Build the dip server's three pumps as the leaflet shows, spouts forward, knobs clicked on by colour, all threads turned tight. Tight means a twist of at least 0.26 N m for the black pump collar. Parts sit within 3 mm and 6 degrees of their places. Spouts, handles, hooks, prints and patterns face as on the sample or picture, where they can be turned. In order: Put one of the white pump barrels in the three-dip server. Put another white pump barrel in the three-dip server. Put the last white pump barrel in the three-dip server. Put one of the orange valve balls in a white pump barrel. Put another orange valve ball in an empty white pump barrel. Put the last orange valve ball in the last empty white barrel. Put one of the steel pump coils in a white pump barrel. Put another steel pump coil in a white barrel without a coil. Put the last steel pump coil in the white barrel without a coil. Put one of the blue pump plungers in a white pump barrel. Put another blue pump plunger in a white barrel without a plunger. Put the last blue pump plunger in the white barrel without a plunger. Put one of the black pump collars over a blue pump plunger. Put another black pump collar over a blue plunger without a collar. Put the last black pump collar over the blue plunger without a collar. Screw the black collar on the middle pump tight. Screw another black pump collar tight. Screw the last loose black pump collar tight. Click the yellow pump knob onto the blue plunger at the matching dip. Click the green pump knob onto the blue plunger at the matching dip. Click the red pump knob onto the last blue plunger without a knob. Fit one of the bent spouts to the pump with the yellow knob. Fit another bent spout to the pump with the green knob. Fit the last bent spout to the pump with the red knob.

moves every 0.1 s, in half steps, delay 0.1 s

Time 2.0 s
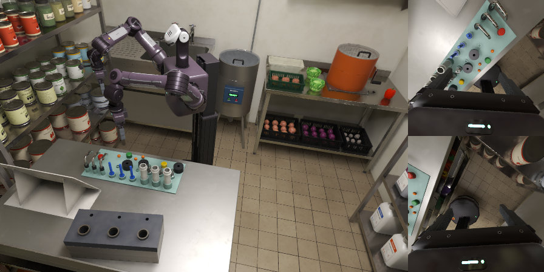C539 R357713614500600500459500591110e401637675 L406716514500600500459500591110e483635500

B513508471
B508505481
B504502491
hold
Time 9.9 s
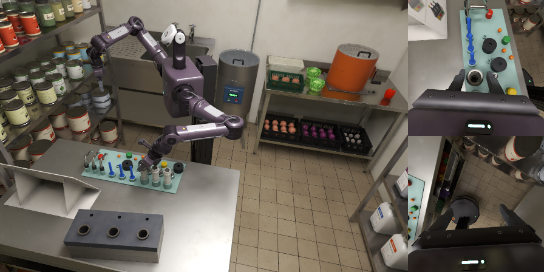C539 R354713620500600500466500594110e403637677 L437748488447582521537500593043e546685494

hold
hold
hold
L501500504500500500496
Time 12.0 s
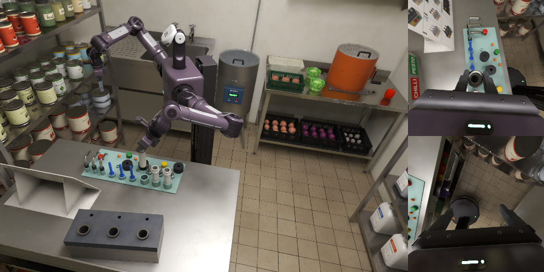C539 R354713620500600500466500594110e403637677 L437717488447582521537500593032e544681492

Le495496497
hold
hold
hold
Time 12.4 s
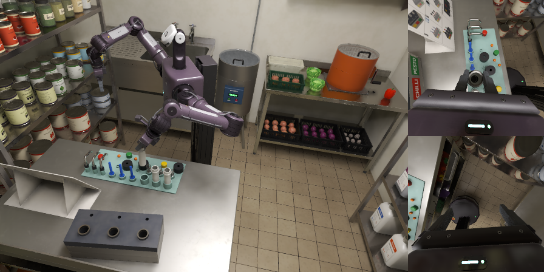C539 R354713620500600500466500594110e403636677 L437716488447582521537500593032e544680492

R503490503e499492498 L503488503e497490497
R503474503e499476498 L503472503e497476497
R501458502e499462496 L503458501e496462495
R501450502e500456494 L501450502e494456494
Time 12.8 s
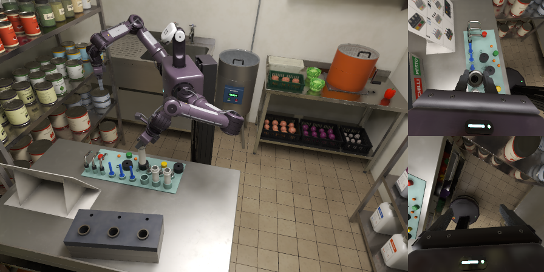C539 R354709620500600500466500594110e403634678 L437712488446582521537500593032e544678492

R501450504e501456496 L501450504e494458494
R501456504e499458496 L501456504e497460497
R503458503e497460497 L501456504e497458497
R503460503e497460497 L503458503e497458497
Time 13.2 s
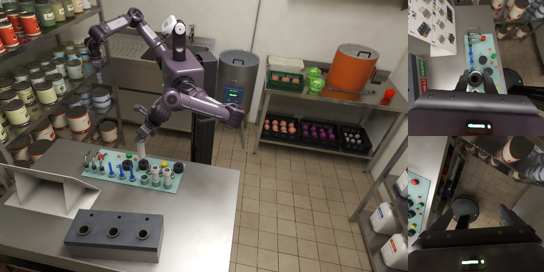C539 R354698620500600500466500594110e404624677 L437701488446582521536500593032e543669491

R501470502e496464499 L503468501e500458500
R501486502e494478500 L501484502e500472500
hold
hold
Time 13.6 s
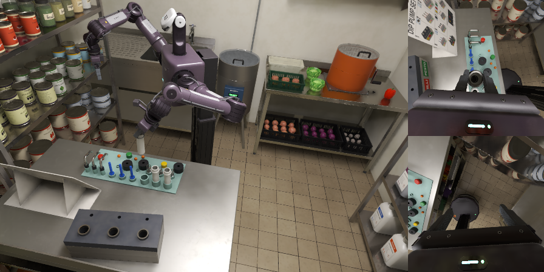C539 R354693620500600500466500594110e403617678 L437696488447582521537500593032e544661492

hold
hold
L504498492500496500500
L508500479500494500500e502486506
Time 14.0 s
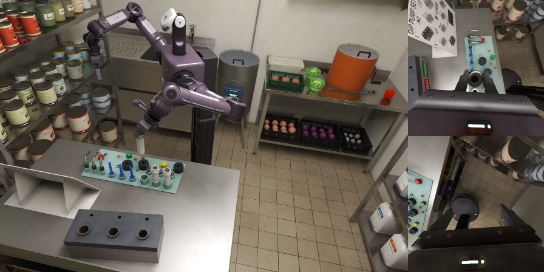C539 R354693620500600500466500594110e403617678 L437696487446582521536500593032e544661492

L509504457500488500500e510474511
L512508435500482500500e505478509
L514510415498478501500e496490501
L515510405498476501500
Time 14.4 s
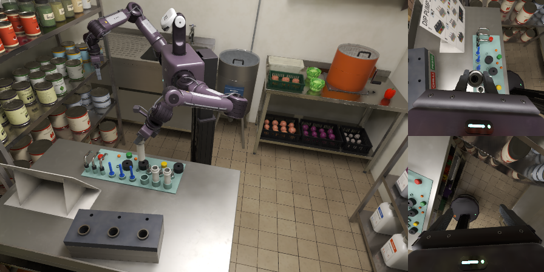C539 R354693620500600500466500594110e403617677 L439698476445582515526500597032e545657494

L518510400500474500500
L518512400500472500500
L518512400497472499500
L518510401497474499500
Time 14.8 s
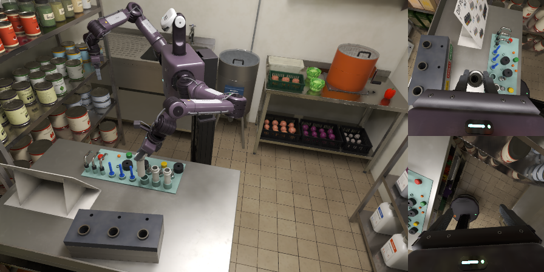C539 R354693620500600500466500594110e403617677 L443701453443582504506499600032e544656493

L518510401498474501500
L518512401500474500500
L518512400500472500500
L516510400498472501500
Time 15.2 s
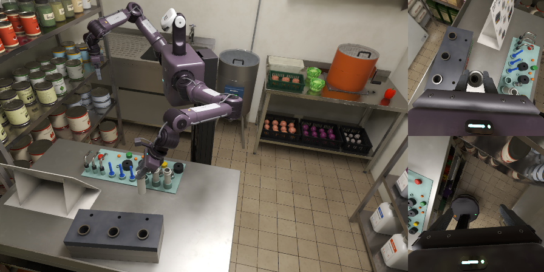C539 R354693620500600500466500594110e403617678 L447704427444582491484499599032e538655488

L518508401498474501500
L519510403498474501500
L516510408498474501500
L515510417499478498500
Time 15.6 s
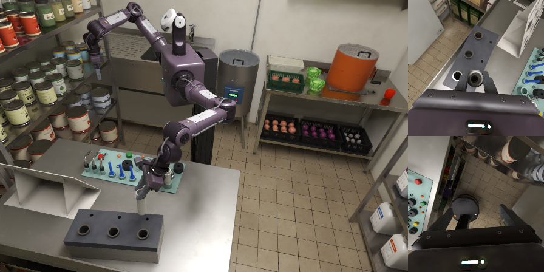C539 R354693620500600500466500594110e403617678 L451707408446582481467500594032e532656483

L514510432499482498500
L508512449498486501500
L505512471498490501500
L505510490
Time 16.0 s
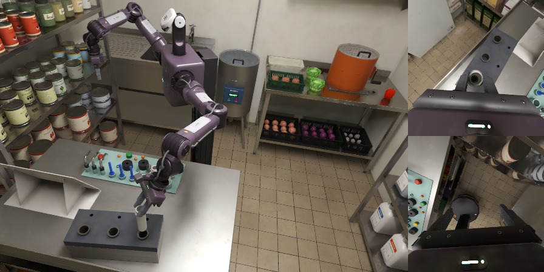C539 R354693620500600500466500594110e403617678 L453710393449582474455500590032e523659478

L504504499
L501500502
hold
hold
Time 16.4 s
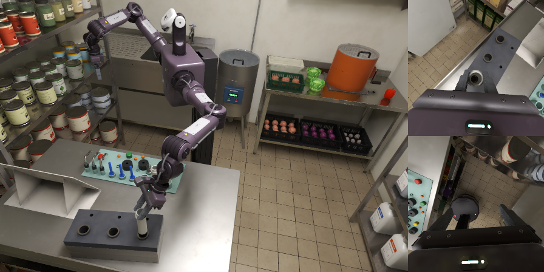C539 R354693620500600500466500594110e403617678 L453712392449582474454501589032e522659477

hold
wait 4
L502496506
hold
hold
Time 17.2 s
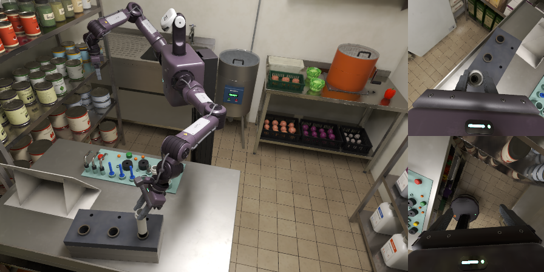C539 R354693620500600500466500594110e403617678 L453712392449582474455500589032e522659477

hold
L502504499
L503510497502500499500
L502514499
L501514502
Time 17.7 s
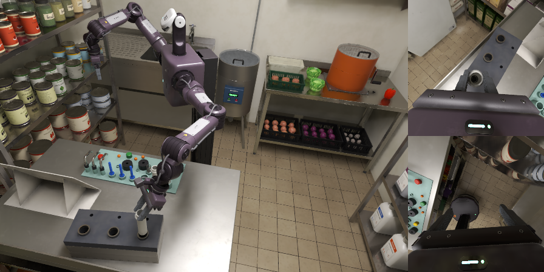C539 R354693620500600500466500594110e403617678 L454713391450582474455500589032e521660477

L503516503
L504520505
L502526506
L501532504
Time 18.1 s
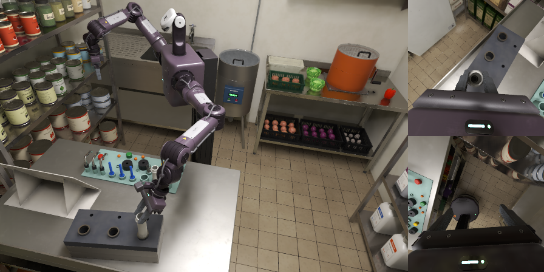C539 R354693620500600500466500594110e403617678 L454717391450582474455500589032e521660477

L501536504
L501538504
L504552507
L508568506
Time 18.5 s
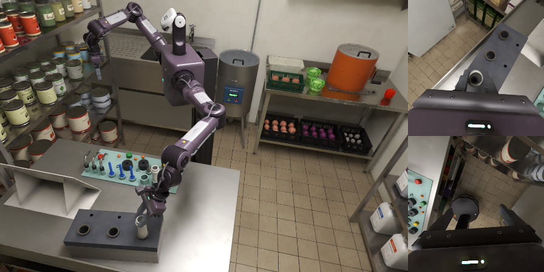C539 R354693621500600500466500594110e403617678 L453721391448581473455501589032e522660477

R502498493 L499568498504500499505
L501546502504500499500
L502532508
L502528508
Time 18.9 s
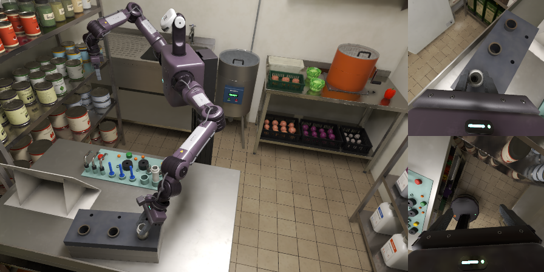C539 R354693619500600501466499594110e403617677 L453735391449583475455499589032e521661477

L502522506
L504518505
L504510505
hold
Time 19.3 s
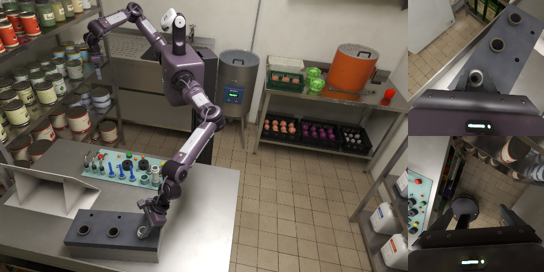C539 R354693620500600500466500594110e403617678 L453740391449582474454500589032e520662476

L504498505500500500500
hold
hold
L504498505502500499516
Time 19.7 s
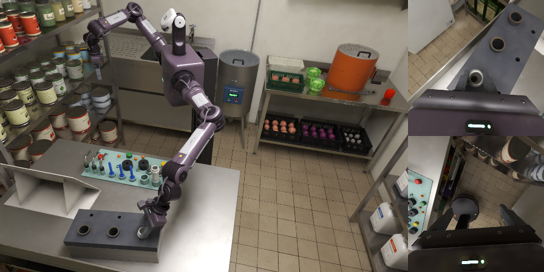C539 R354693620500600500466500594110e403617678 L453741391449582474454500589032e520662476

hold
hold
hold
hold
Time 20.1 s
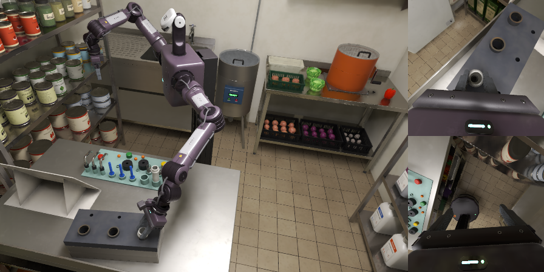C539 R354693620500600500466500594110e403617678 L453741391449582475454499589032e520662476

hold
L501496502
L499484503
L499470504
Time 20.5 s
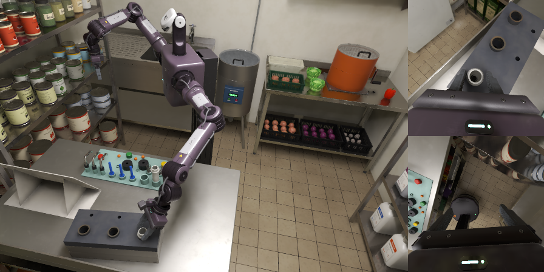C539 R355693620500600500466500594110e403617678 L454740391450583475454499589048e520662476

L499464515498504501500
L497468528498510501504
L491480549500520500500e517498507
L485492570500530500500e520496510
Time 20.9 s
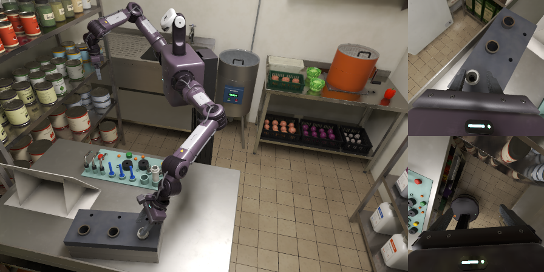C539 R354693620500600500466500594110e403617678 L453734394449582476457500590048e523660478

L482500586500536500500
L486504599500536500500
L491504608501536502500
L496504615501534502500
